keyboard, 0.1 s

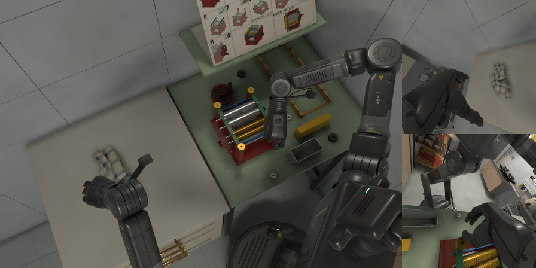R 235 1180 518, 1 100 1, -7 1 -100, 22, tips 17 34 122, 24 70 125, 6 71 126, -10 40 66, -21 39 60. L -270 942 251, 0 100 0, 89 0 -45, 96, tips 15 12 123, 21 -106 124, 4 -106 125, -13 -107 122, -28 -104 102. Base. Camera 1329, -3 91 42, 100 3 0

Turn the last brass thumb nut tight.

R> a2 w3 z9 thumb 0 -2 1
